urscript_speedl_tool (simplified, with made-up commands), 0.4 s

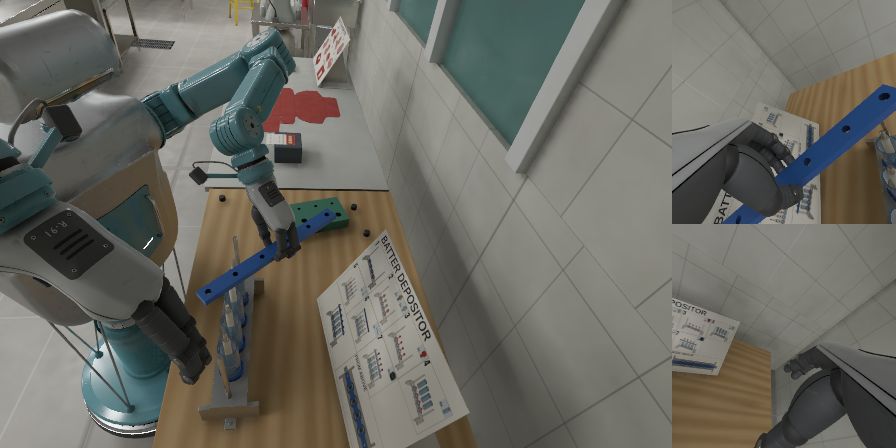R -141 314 168, 0 100 0, 91 0 -41, 96, tips 15 -12 123, 21 106 124, 4 106 125. L -62 520 467, 1 100 0, -75 1 66, 22, tips 15 -29 124, 24 -66 125, 6 -66 125. Base. Camera 856, 8 69 72, 99 -11 0

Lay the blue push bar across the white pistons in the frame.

right: speedl(in_tool([0.000, 0.000, 0.000, 0.00, 0.00, 0.00]), a=5)
right: rq_move(0)
right: set_thumb([0.000, 0.000, 0.000])
right: set_index([0.000, 0.000, 0.000])
right: set_middle([0.000, 0.000, 0.000])
left: speedl(in_tool([0.097, 0.017, 0.026, 0.00, 0.00, -0.71]), a=5)
left: rq_move(237)
left: set_thumb([0.000, 0.000, 0.000])
left: set_index([0.000, 0.000, 0.000])
left: set_middle([0.000, 0.000, 0.000])
set_base([0.000, 0.000, 0.000])
